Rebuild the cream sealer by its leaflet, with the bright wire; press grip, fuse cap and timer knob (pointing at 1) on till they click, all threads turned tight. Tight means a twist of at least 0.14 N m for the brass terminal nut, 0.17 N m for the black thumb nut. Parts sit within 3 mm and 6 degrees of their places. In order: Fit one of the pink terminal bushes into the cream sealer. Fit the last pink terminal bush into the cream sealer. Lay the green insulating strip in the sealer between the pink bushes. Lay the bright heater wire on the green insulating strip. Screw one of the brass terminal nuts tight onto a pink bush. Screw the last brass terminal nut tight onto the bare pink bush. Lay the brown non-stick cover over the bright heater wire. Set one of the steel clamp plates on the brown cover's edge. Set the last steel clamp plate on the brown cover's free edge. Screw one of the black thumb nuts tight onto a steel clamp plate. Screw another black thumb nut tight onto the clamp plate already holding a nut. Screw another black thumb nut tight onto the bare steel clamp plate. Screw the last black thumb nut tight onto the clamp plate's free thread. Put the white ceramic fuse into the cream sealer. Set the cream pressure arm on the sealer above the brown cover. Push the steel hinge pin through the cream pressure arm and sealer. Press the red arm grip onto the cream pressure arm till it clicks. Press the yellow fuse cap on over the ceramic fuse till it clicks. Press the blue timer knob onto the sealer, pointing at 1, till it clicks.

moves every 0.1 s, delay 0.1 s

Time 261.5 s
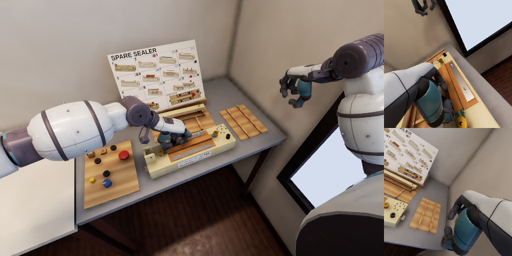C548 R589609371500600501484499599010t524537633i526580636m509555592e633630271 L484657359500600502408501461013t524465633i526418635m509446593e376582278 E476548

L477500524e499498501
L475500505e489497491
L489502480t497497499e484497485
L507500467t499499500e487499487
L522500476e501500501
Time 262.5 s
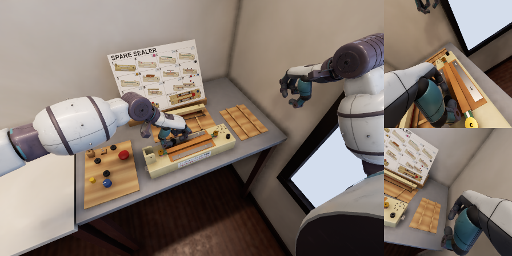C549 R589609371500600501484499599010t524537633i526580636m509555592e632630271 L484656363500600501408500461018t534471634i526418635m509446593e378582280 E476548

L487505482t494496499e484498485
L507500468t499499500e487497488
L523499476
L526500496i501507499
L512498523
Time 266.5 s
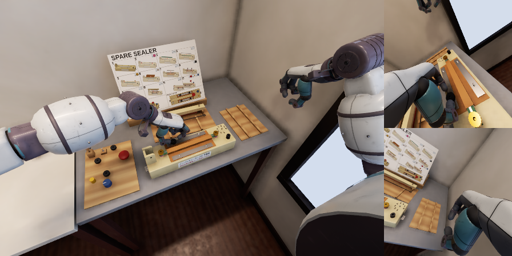C549 R589609371500600501484499599010t524537633i526580636m509555592e633630270 L481656366500600502408501461015t526467634i526418635m509446593e378581280 E476548

L499501472e484499485
L516499470t499500500e493499493
L524500484
L516498510t501501500
L502501530t501500500
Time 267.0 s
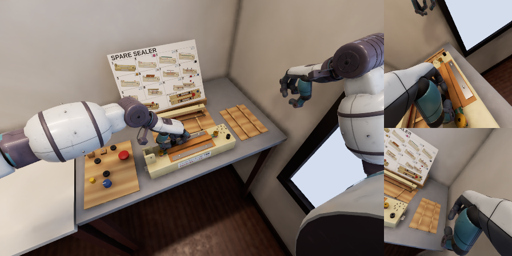C549 R589609371500600501484499599010t524537633i526580636m509555592e633630270 L483657358500600502408501461013t523466633i526418635m509446593e374581276 E476548

L485502530
L476501517t495498500
L484503494t494496499e488498489
L500501472t498499499i500499500e485496487
L515498470t499500500e492497494
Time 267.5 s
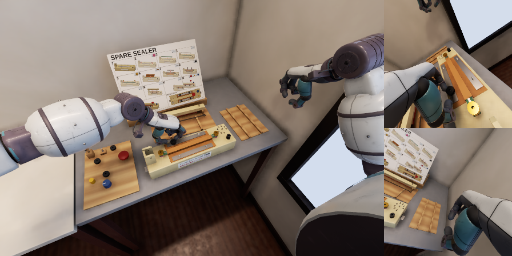C549 R589610371500600500484500599010t524537633i526580636m509555592e633630269 L478658364500600501408501461014t525466633i526418635m509446593e376582276 E476548

L523501483i501504499e505502505
L516499510e513501512
L502500530t501500500i500501500e516501514
L486502530e507501507
L477501516e496500496
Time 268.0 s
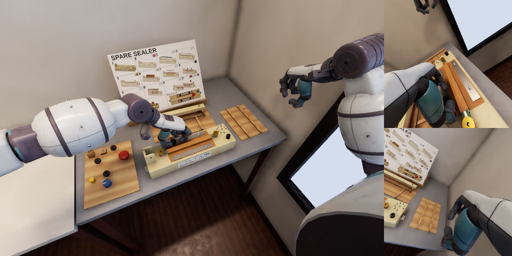C549 R589609371500600501484499599010t524537633i526580636m509555592e632630270 L483657364500600502408500461018t529470635i526418635m509446593e377581279 E476548

L485503492t496496498e488500489
L500499472t499499499e485498486
L515500470e493500493
L522501484t501500500e505502504
L515499510e512501512
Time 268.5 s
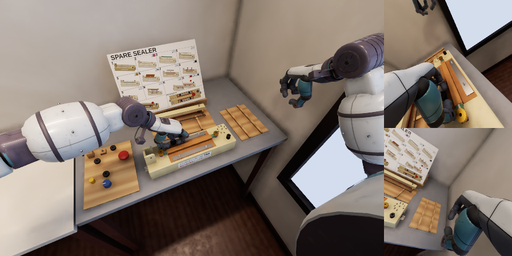C549 R589609371500600501484499599010t524537633i526580636m509555592e633630270 L482657357500600502408501461014t524466633i526417635m509446593e374581276 E476548

L501501529t500500501e515501514
L485501530e507501507
L477500517t495497500e496499496
L486505493t495497499e489501489
L501501472t499499499i500499500e486499486
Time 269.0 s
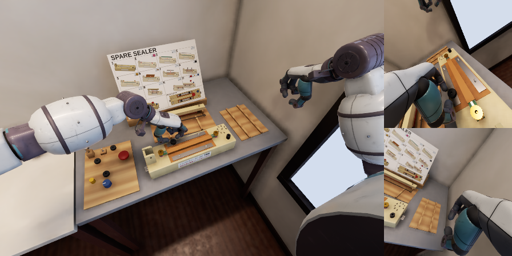C549 R589609371500600501484499599010t524537633i526580636m509555592e633630270 L480657366500600501408501461014t525466634i526418635m509446593e377581279 E476548

L515499470e493499493
L522500483
L514499509i500502500
L501500529
L486502530
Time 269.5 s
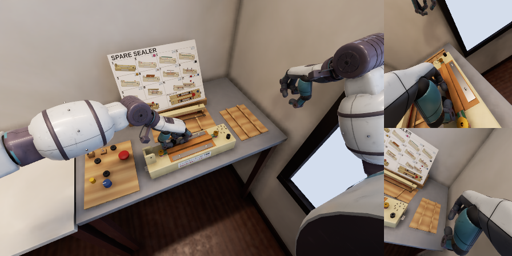C549 R589609371500600501484499599010t524537633i526580636m509555592e633630270 L485657360500600502408501461014t526466633i526418635m509446593e376581278 E476548

L477500518t495498500
L485502495t494497499e489498490
L500501472e486496487
L515499470e493497494
L522500484e505501504
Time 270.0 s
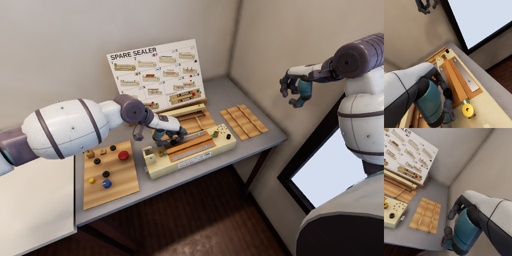C549 R589610371500600501484500599010t524537633i526580636m509555592e633630269 L480657359500600502408501461016t524466633i525414637m509446593e374581275 E476548

L515500509t501500500e512502512
L501500529e515501514
L490502527499496500500e506499506
L488501508501490500500t495498500
L493503494501482500500t493496499e487508483
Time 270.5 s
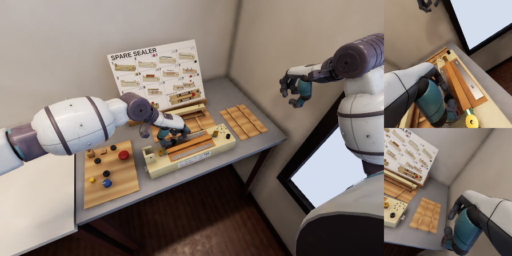C549 R589609371500600501484499599010t524537633i526580636m509555592e632630270 L483657364500600501409500459017t533470634i526418635m509446593e377581280 E476548

L499503490500473499500t495497499e491533475
L500499496500469499500t498499500e498542476
L500499499501479500500e501528485
hold
hold
